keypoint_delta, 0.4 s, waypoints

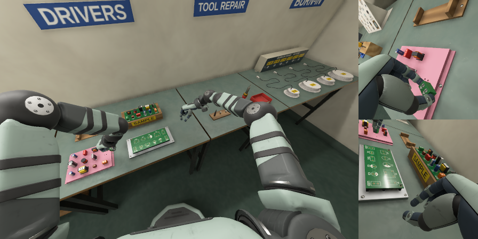R 27 544 475, -25 90 -36, -93 -12 35, 4, tips 13 27 104, 13 51 106, 6 37 62, -9 34 55. L -364 584 299, 0 100 0, 100 0 -8, 9, tips 13 -23 104, 13 -53 105, 6 -37 56, -9 -34 50. Base. Camera 651, 0 76 66, 100 0 0

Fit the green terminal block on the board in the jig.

R500500500504501499496500502t500500500i500500500m500499500r500500500 L575489513485500490516500514t501490497i501510497m500499497r500499497 B500500500
